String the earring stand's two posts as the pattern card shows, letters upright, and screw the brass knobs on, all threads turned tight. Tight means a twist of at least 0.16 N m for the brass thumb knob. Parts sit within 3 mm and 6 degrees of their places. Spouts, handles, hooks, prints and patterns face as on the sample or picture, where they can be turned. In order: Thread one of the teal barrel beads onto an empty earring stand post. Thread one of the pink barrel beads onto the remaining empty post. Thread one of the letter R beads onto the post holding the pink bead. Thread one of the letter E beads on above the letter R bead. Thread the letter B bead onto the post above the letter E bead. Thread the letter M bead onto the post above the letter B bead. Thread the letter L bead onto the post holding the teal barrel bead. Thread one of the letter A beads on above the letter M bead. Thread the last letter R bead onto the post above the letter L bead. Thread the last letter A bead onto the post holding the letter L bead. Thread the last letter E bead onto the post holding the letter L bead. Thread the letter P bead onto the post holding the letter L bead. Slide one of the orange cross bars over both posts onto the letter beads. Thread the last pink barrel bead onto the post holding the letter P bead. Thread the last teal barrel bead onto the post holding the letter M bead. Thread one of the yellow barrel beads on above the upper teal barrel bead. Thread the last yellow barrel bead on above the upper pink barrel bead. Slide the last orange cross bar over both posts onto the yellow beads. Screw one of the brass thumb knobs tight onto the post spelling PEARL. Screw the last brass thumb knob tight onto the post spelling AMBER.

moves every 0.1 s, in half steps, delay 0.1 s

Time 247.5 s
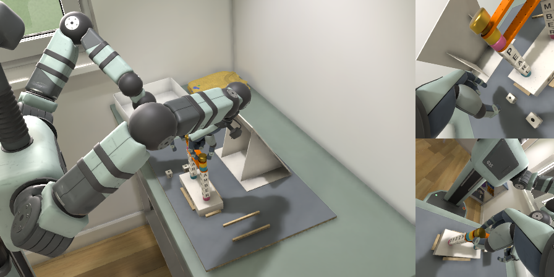C535 R486666461499600499401499515011t512523604i513556605m506536561r492534554e467602405 L469690506499600501404499474030t513490604i513431605m506464562r492466555e401594526

R498498499500598500500t501504499i501496499m500500498r500500498
R498498499501598498500e499486412
R498500499501598498500
R498500499500598500500
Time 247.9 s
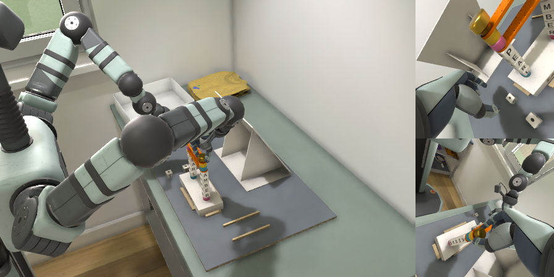C535 R486666461499600499437500577011t512523604i513556605m506536558r492534551e467598387 L469690506499600501404499474030t513490604i513431605m506464562r492466555e401594526

R498498499500600500500
R500498500501600498500
R500500500501598498500
R500498500500596500500
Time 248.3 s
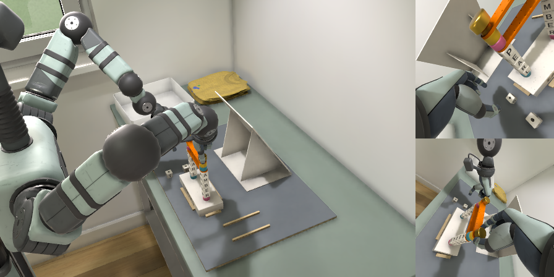C535 R486666461499600499507501600010t512524604i513557605m506536558r492534551e463594374 L469690506499600501404499474030t513490604i513431605m506464562r492466555e401594526

R500498500500582500500
R501500498501562498500
R500500497501534498500
hold
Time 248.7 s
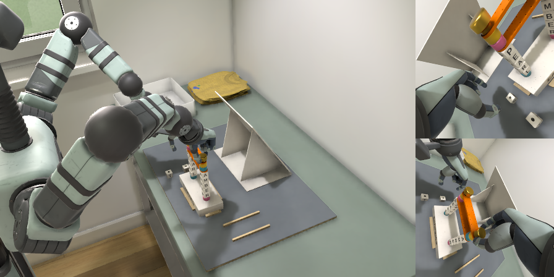C535 R486666461500600500557500582011t512523604i513557605m506536558r492534551e457587378 L469690506499600501404499474030t513490604i513431605m506464562r492466555e401594526

Rt503503499m500501499r500501499
hold
R498498499500504500500
R498498499499526502500
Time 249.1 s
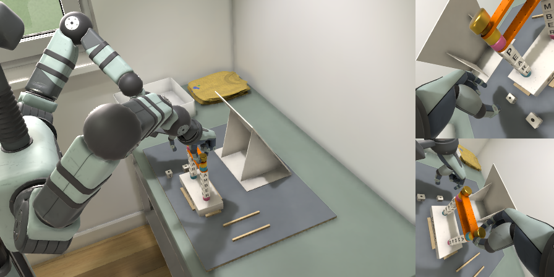C535 R486666461500600500559500581011t513523604i513557605m506537557r492535551e456586379 L469690506499600501404499474030t513490604i513431605m506464562r492466555e401595526

R498498499499552502500
R498500499500578500500
R498500499500596500500e459482602
R498498499500590500500
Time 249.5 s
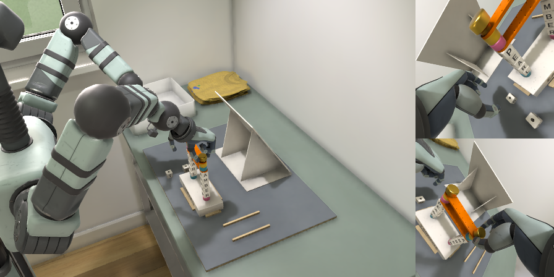C535 R486666461499600500588501547011t513523604i514557605m506537557r492535550e451583389 L469690506499600501404499474030t513490604i513431605m506464562r492466555e401594526

R498498499501568498500
R498498499501538498500
hold
hold
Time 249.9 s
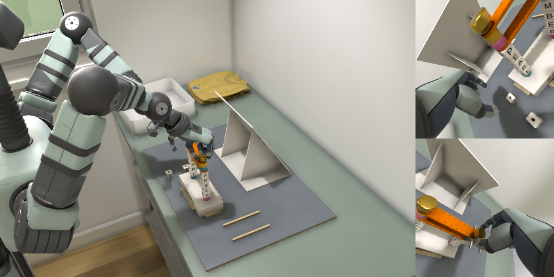C535 R486666462500600500600500507011t512523604i513556605m506537557r492535550e444582404 L469690506499600501404499474030t513490604i513431605m506464562r492466555e401595526

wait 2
Rt502502500i500498500
R500496497t500499500i500499500
Ri500501500
hold
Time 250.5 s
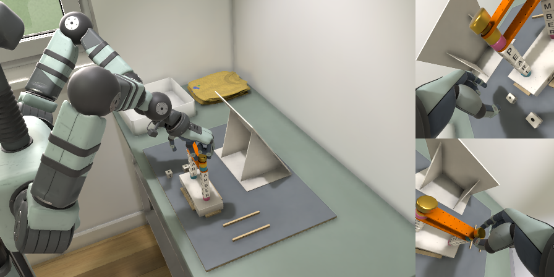C535 R486666462500600500600500507012t512522604i514557605m506537557r492535550e444582405 L469690506499600501404499474030t513490604i513431605m506464562r492466555e401594526

Rt500499500i500501500
R497498498500496500500i500502500
R498498499500476500500t500497500i500504500
R498498499500454500500t501496500m500500502r500500501
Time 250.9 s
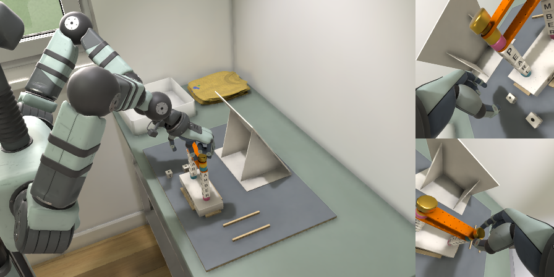C535 R486665462500600500599500510015t511521604i513559605m506537557r492535550e444581404 L469690506499600501404499474030t513490604i513431605m506464562r492466555e401594526

R500498497500436500500m500499503r500499503
R498498496500424500500i499502500m500499504r500499504e544514415
R498498496500418500500
R500500497502418501500r500500502
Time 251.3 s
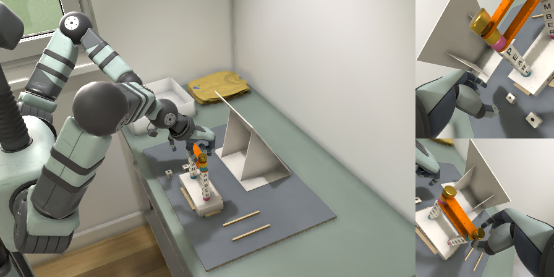C535 R486665461499600500582501557019t512517604i513562605m506536561r492534554e450582390 L469690506499600501404499474030t513490604i513431605m506464562r492466555e401594526

R498500499502428501500
R498498499503442500500m500500501
R498498499504462505500
R501498498508480513500
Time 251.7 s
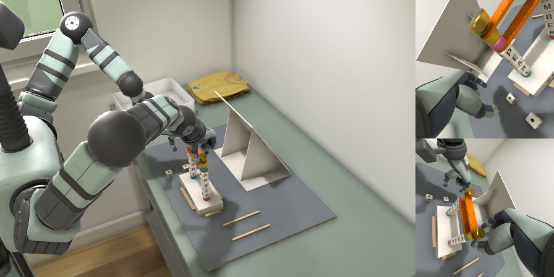C535 R486665461498600501545500589020t512517604i513563605m506536562r492534555e458588377 L469690506499600501404499474030t513490604i513431605m506464562r492466555e401594526

R501500498510486523500
R502502497511486528500
R504500498511484528500t500499500
R504500498510484530500
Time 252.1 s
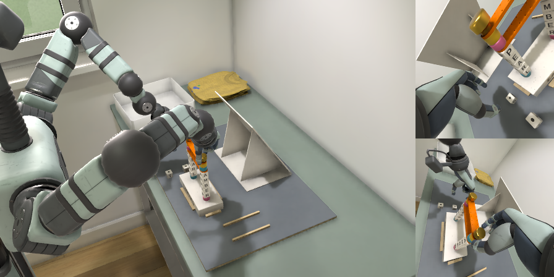C535 R486665461480598507535501594020t512517604i513563605m506536562r492534555e463594371 L469690506499600501404499474030t513490604i513431605m506464562r492466555e401594526

R503500500510484530500
R503502500510484530500
R503502500509484532500
R503502500506484532500
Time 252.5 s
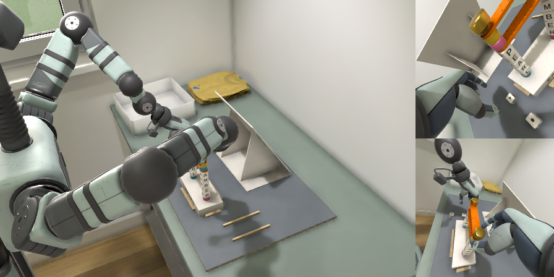C535 R486665461457590509522501597021t512516604i513563605m506536562r492534555e469602370 L469690506499600501404499474030t513490604i513431605m506464562r492466555e401594526

R503502500506484532500
R500502500506484532500
R500502500504484531500
R502502501503484530500
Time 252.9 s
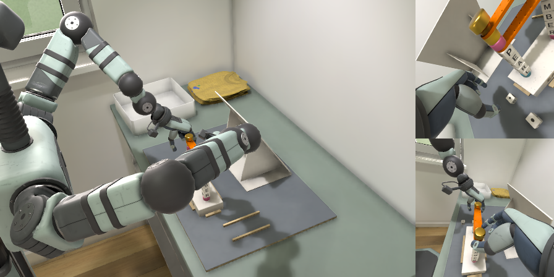C535 R487665461436576506510501599021t512516604i513563605m506536562r492534555e475612373 L469690506499600501404499474030t513490604i513431605m506464562r492466555e401594526

R502504501502484531500
R502504501500484533500
R502504501500484533500
R499504502499484532500
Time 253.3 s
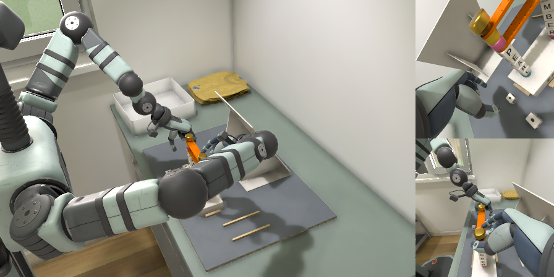C535 R487666461419559498498501600021t512516604i513563605m506536562r492534555e480622380 L469690506499600501404499474030t513490604i513431605m506464562r492466555e401594526

R499504502499484532500
R499504502499484532500
R499506502496484532500
R499504502494484531500
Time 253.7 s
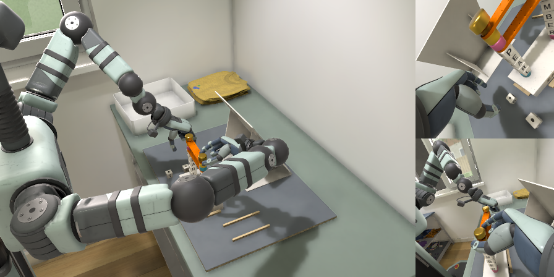C535 R487666462408537486485500599021t512516604i513563605m506536562r492534555e483634389 L469690506499600501404499474030t513490604i513431605m506464562r492466555e401594526

R496502502495486526500
R496502502496490519500
R496500499497494510500
hold
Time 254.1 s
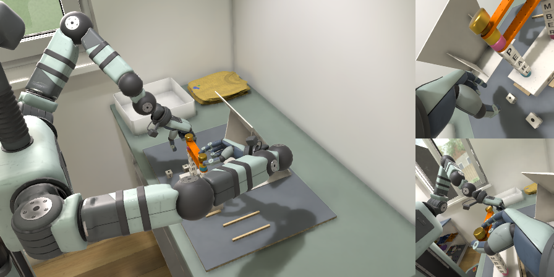C535 R487666462405520477476501597021t512516604i513563605m506536562r492534555e482643399 L469690506499600501404499474030t513490604i513431605m506464562r492466555e401594526

hold
Rt500501501i500498500
R498500499t500504501i500495500
hold
Rt500506500i500495500
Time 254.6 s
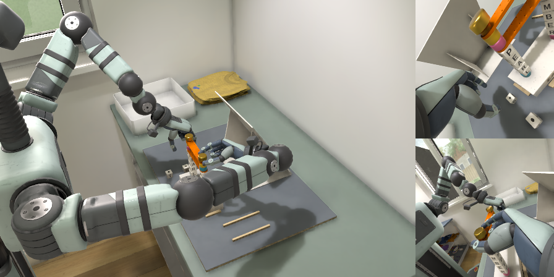C535 R487666462405520476476500597019t512517605i513561605m506536562r492534555e482644399 L469690506499600501404499474030t513490604i513431605m506464562r492466555e401594526

Rt500506500i500495500
Rt500506500i500499500
Rt500505500
Rt502515495i503484495m500500499r500500499
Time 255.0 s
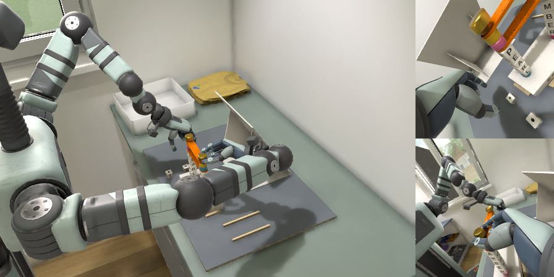C535 R487666462405520476476501597011t512523605i512558606m506536562r492534555e482644400 L469690506499600501404499474030t513490604i513431605m506464562r492466555e401594526

Rt504529487i506469486m500500497r500500498
Rt506538477i508460476
R497498498500502500500i508461477m500500497r500500498
R497496498500510500500t506538478m500500497r500500498
R500496497500520500500t506537479r500500498
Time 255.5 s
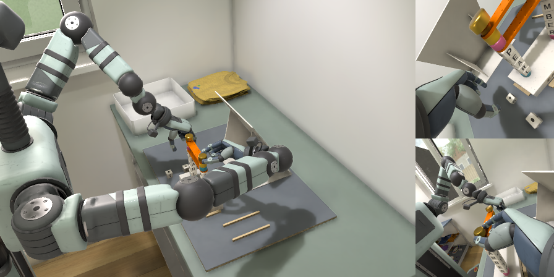C535 R487667462405519477477501597007t512526604i513555605m506536559r492534553e482644399 L469690506499600501404499474030t513490604i513431605m506464562r492466555e401594526

R498496496501528498500m500500497r500500498
R498496493501536498500
R498498493500538500500m500500497r500500498
R498498493500538500500
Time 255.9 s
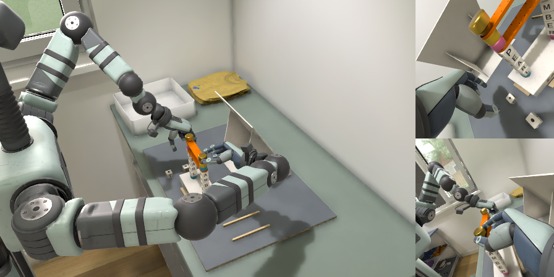C535 R487666461402520499499501600007t512526604i513556605m506536556r492534550e483643385 L469690506499600501404499474030t513490604i513431605m506464562r492466555e401594526

R498498493500540500500
R496498495500540500500m500501499r500501498
R496498495500540500500
R496496495501538498500e478524436
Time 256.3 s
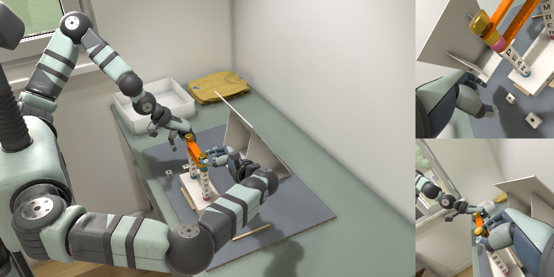C535 R487667461406520527528501596008t512526604i513556605m506537554r492535548e481645367 L469690506499600501404499474030t513490604i513431605m506464562r492466555e401594526

R498496496501532498500
R498498496500526500500i509461476m500501499r500501499
R498498499
R500496500500506500500
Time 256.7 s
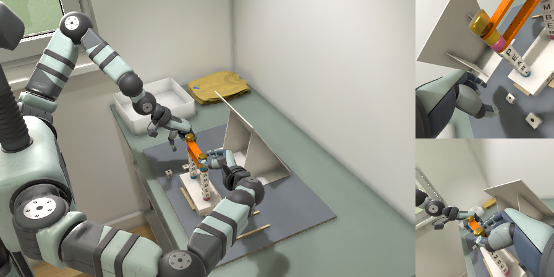C535 R487667461414520547548501588008t511526604i512556605m506538553r492536547e477649355 L469690506499600501404499474030t513490604i513431605m506464562r492466555e401594526

hold
hold
hold
R497498500501508498500
R497498500501516498500
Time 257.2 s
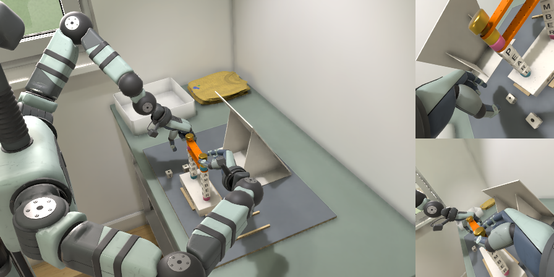C535 R487666461414520548549501587008t511526604i512556605m506538552r492536547e477649355 L469690506499600501404499474030t513490604i513431605m506464562r492466555e401594526

R496496499500522500500
R494496498502526501500
R496498499502526501500
R496498499500520500500
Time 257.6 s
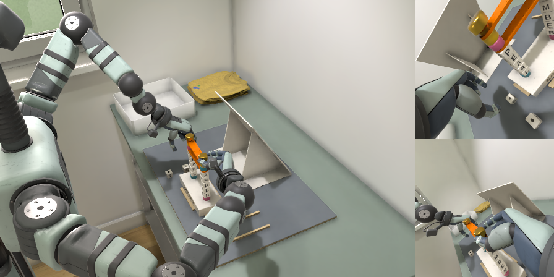C535 R487666461422520560561501579008t511526604i512556605m506538552r492536547e474650349 L469690506499600501404499474030t513490604i513431605m506464562r492466555e401594526

R497496500501512498500
hold
hold
R497498500500500500500
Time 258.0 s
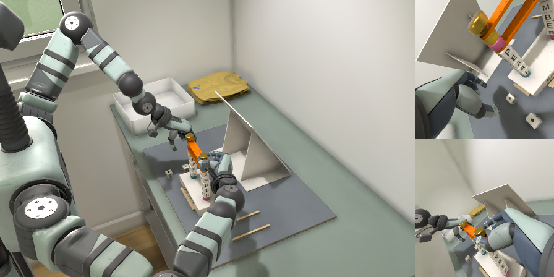C535 R487667461429520567568501573008t512526604i512556605m506538552r492536547e472650346 L469690506499600501404499474030t513490604i513431605m506464562r492466555e401594526

hold
hold
R497496500500508500500
R497496500500516500500
R496496499501524498500
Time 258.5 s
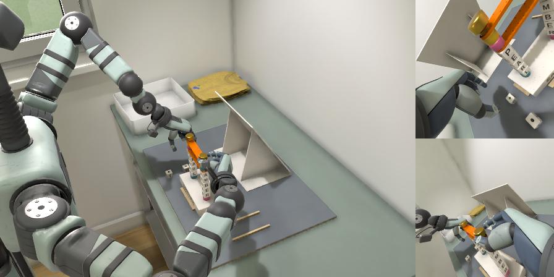C535 R487667461430520568570501572008t512526604i512556605m506538552r492536547e472650345 L469690506499600501404499474030t513490604i513431605m506464562r492466555e401594526

R494496498501528498500
R494498498500526500500
R497498500500522500500
R496498502
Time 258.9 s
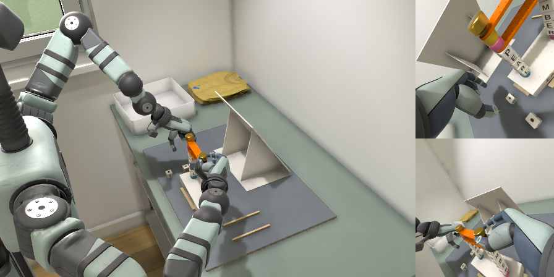C535 R487666461443520580581501558008t511527604i512556605m506538552r492536547e469650341 L469690506499600501404499474030t513490604i513431605m506464562r492466555e401594526

Rt509536480i509460476
R498500503498502499500
hold
hold
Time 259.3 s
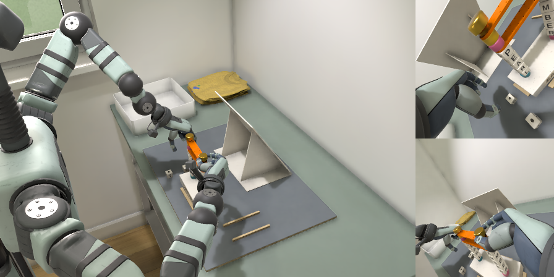C535 R487666460447521582584501554008t511527604i512556605m506538552r492536547e469650340 L469690506499600501404499474030t513490604i513431605m506464562r492466555e401594526

hold
Rt506528487i506468485
Rt502510497i502488497
Rt500499500i500501500
hold
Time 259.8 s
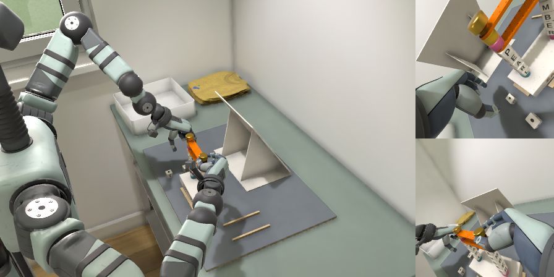C535 R487666460447521582584501554010t511525604i513557606m506538552r492536547e469650340 L469690506499600501404499474030t513490604i513431605m506464562r492466555e401594526

Ri500501500
Rt501501500i500501500
Rt502500500i500503500
R498500503500500500500t502495500i500505500m500499503r500499502
Rt503494500i500503500m500499505r500498505
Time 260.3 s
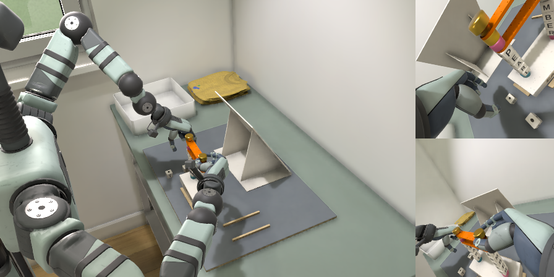C535 R487666460448521583584500553014t510522604i513559605m506538552r492536547e469650340 L469690506499600501404499474030t513490604i513431605m506464562r492466555e401594526

Rt503495500i500501500r500498506
Rt501498500i500499500m499500505r500499505
R496500499t500501500m499500505r500500504
hold
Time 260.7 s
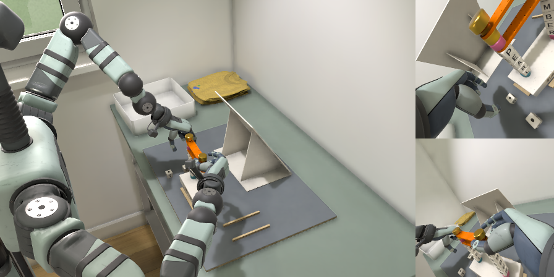C535 R487666461448521583584500553020t513517604i513561605m506537558r492534553e469650340 L469690506499600501404499474030t513490604i513431605m506464562r492466555e401594526

Rm500500502
Rm500500501
Rm500500501
hold
R499498502
R498498503
hold
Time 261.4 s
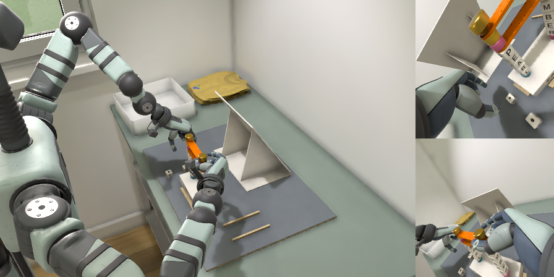C535 R487666461448521583584501554018t513518604i513561605m505537562r492534555e469650340 L469690506499600501404499474030t513490604i513431605m506464562r492466555e401594526

hold
hold
R503496490t500496500i500503500
R511490478t500493500i500506500
R520480463
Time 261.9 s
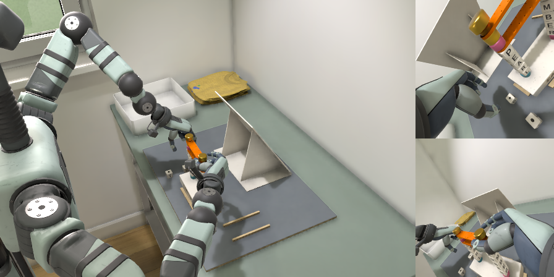C535 R487666460447521583584501554019t513517604i513562606m505537562r492534555e468650340 L469690506499600501404499474030t513490604i513431605m506464562r492466555e401594526

R529470452
R531460446
R530454447
R523464460
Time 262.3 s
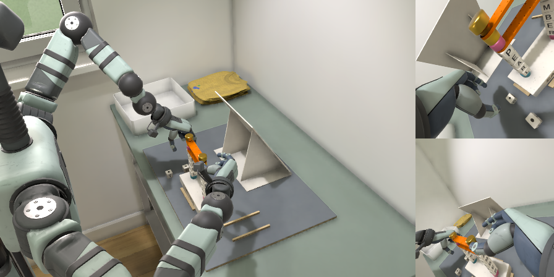C535 R493660451448521583584501553028t513511604i513567605m505537562r492534555e464647334 L469690506499600501404499474030t513490604i513431605m506464562r492466555e401594526

R512476474
R506488489
hold
R496498502
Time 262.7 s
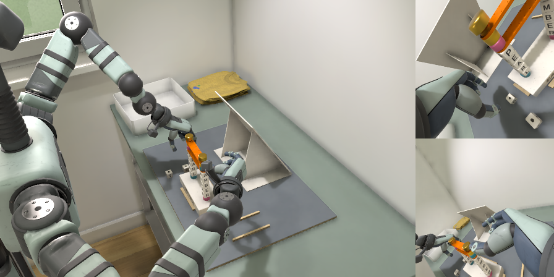C535 R497655444448521583585501553028t513511604i513567605m505537562r492534555e461645331 L469690506499600501404499474030t513490604i513431605m506464562r492466555e401594526

hold
hold
hold
hold
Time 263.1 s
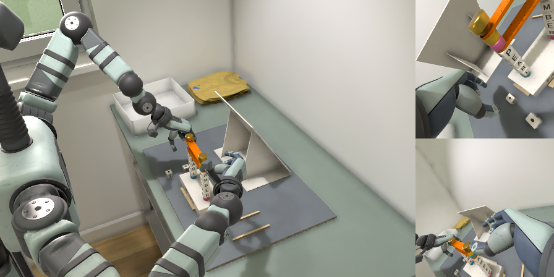C535 R497655444448521583584501554028t513511604i513567605m505537562r492534555e461645331 L469690506499600501404499474030t513490604i513431605m506464562r492466555e401594526

hold
hold
hold
hold
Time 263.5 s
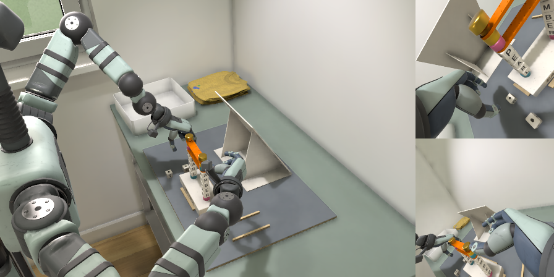C535 R497655444448521583584501554028t513511604i513567605m505537562r492534555e461645331 L469690506499600501404499474030t513490604i513431605m506464562r492466555e401594526

done
